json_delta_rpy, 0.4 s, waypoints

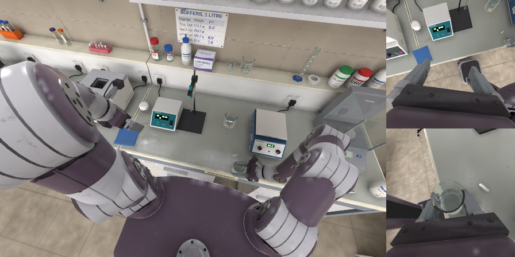R 329 -149 30, 13 76 -64, 99 -17 1, 54. L 286 320 397, 39 -10 -92, -41 -91 -8, 94. Camera 9 15 885, 52 12 -85, 23 -97 0

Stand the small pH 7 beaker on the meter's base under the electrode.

{"right": {"position": {"x": 1.2, "y": 0.3, "z": 10.8}, "grip": 0.47}, "left": {"position": {"x": 0.0, "y": -0.1, "z": 0.0}, "rotation": {"roll": 0.0, "pitch": -0.1, "yaw": 0.0}}}
